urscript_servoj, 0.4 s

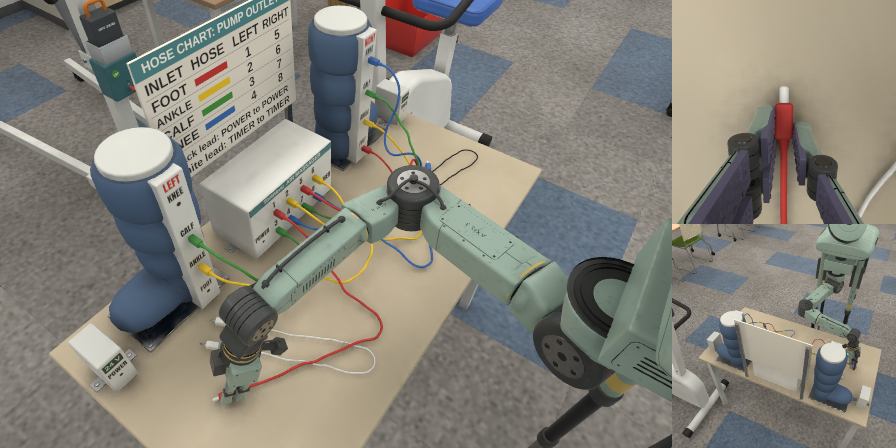R joints 22 89 -94 103 82 -73 25, 694 302 24, 14 21 -97, 85 -53 0, 13. Torso joints 617. Base. Camera 340 479 913, 37 -54 -76, -81 -58 2
servoj([0.3802, 1.5503, -1.6413, 1.8026, 1.4251, -1.2724, 0.4306])
rq_move(227)
set_torso([0.617])
set_base([0.000, 0.000, 0.0000])

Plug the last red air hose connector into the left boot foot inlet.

servoj([0.3815, 1.5860, -1.5871, 1.8086, 1.4685, -1.3200, 0.4326])
rq_move(242)
